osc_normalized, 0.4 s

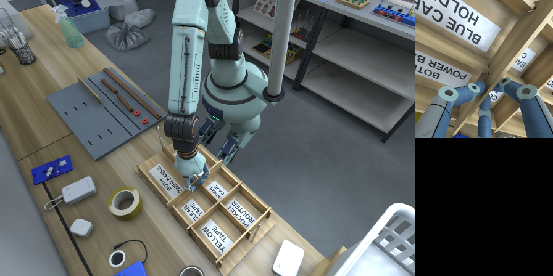R 375 290 85, 1 13 -99, -3 99 13, 10, tips 0 -6 146, 13 10 146, -14 9 147. Base. Camera 604 620 810, -41 -47 -78, -75 66 0

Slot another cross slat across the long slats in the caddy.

[0.004, 0.004, -0.002, 0.000, 0.000, 0.000, 0.82, 0.000, -0.112, 0.060, 0.040, 0.076, 0.029, -0.033, 0.080, 0.027, 0.000, 0.000, 0.000]
